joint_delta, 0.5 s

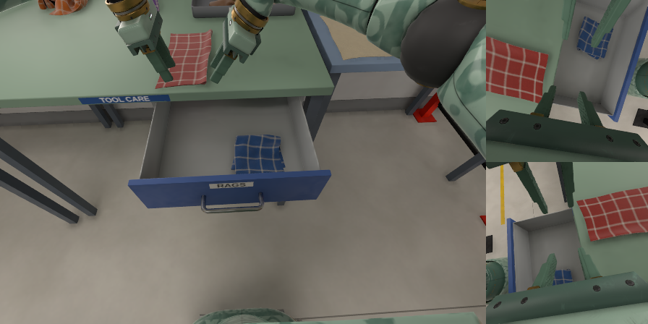R joints 105 5 -98 45 -78 79 -80, 648 33 949, 0 54 -84, 100 1 1, 42. L joints 111 21 -104 56 -93 94 -85, 648 141 956, 0 -24 -97, -100 -1 0, 42. Torso joints 248. Base. Head -3 56. Camera 176 -4 1270, 56 -3 -83, -5 -100 0

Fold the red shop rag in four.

R500499500498500501499500 L500500500499500500499500 B510502500
